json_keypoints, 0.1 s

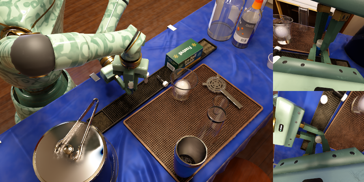R 497 -233 127, -1 1 -100, 99 -11 -1, 20. L 497 -233 98, 64 -71 -29, -74 -67 1, 16. Camera 544 -777 840, -3 59 -81, 100 6 0
{"right": {"points": [497.6, -233.5, 247.5, 476.6, -230.7, 127.6, 516.9, -235.0, 127.3]}, "left": {"points": [420.7, -147.8, 132.7, 483.8, -245.4, 97.6, 510.8, -221.1, 97.4]}}

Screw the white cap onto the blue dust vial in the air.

{"right": {"points": [497.3, -233.6, 248.4, 487.5, -231.6, 128.4, 507.4, -233.8, 128.5]}, "left": {"points": [420.2, -148.3, 132.6, 489.5, -240.1, 97.1, 504.4, -226.6, 96.9]}}
